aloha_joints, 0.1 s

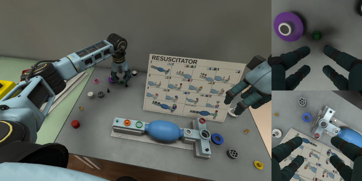R joints 122 43 -106 106 -66 90 106, 438 -153 276, 0 0 -100, -69 72 0, 45, tips 19 -31 132, 19 31 131, -19 31 131, -19 -31 131. L joints 61 45 -60 73 -111 91 -33, 554 317 58, -1 -1 -100, 57 -82 0, 20, tips 19 18 131, 19 -18 131, -19 -19 131, -19 18 130. Torso joints 668. Base. Camera 124 32 583, 58 27 -77, 42 -91 0
[1.058, 0.779, -1.055, 1.271, -1.943, 1.596, -0.570, 0.18, 0.019, 0.018, 0.131, 0.019, -0.018, 0.131, -0.019, -0.019, 0.131, -0.019, 0.018, 0.130, 2.126, 0.756, -1.844, 1.857, -1.160, 1.575, 1.853, 0.40, 0.019, -0.031, 0.132, 0.019, 0.031, 0.131, -0.019, 0.031, 0.131, -0.019, -0.031, 0.131, 0.668, 0.000, 0.000, 0.000]

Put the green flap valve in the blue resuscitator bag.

[1.055, 0.769, -1.061, 1.250, -1.957, 1.575, -0.579, 0.18, 0.019, 0.018, 0.131, 0.019, -0.018, 0.131, -0.019, -0.019, 0.131, -0.019, 0.019, 0.130, 2.126, 0.756, -1.844, 1.857, -1.159, 1.575, 1.853, 0.41, 0.019, -0.031, 0.132, 0.019, 0.031, 0.131, -0.019, 0.031, 0.131, -0.019, -0.031, 0.131, 0.668, 0.000, 0.000, 0.000]
